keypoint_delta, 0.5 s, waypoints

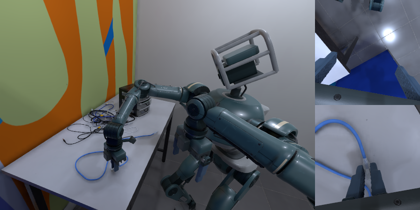R -141 584 506, -1 100 1, 70 1 -72, 12. L 134 377 363, 0 100 0, 48 0 -88, 110. Camera 618, 4 43 90, 100 -10 0

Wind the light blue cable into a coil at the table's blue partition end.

R458492475528500498470500505 L500500500
